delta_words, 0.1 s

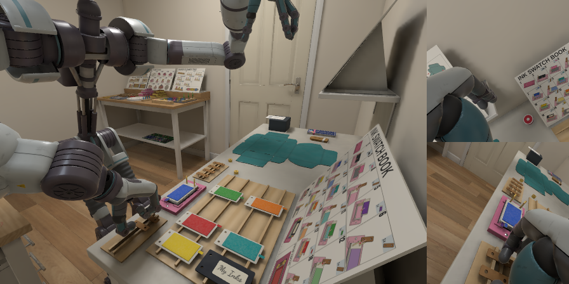R -199 390 428, 0 100 1, 57 -1 82, 16, tips 24 31 134, 26 81 135, 9 54 93. L 168 -84 717, 0 100 0, -84 0 54, 119, tips 22 14 152, 30 -130 154, 6 -130 154. Base. Camera 412, -1 36 93, 100 2 0

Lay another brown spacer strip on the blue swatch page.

R down 4 close 5t500503500i501495500m500500500 L right 0 B500500500
